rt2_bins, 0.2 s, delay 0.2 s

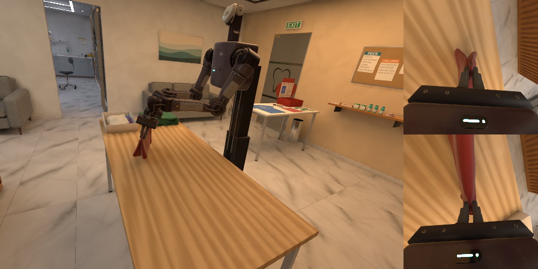R 540 -93 971, 26 -8 -96, 91 -30 27, 8. L 605 93 973, 26 -8 -96, 91 -31 27, 8. Base. Camera 715 1164 1423, -38 -85 -36, -92 37 11

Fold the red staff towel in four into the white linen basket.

0 153 120 143 125 118 151 255 136 122 143 126 119 151 255 128 128 128
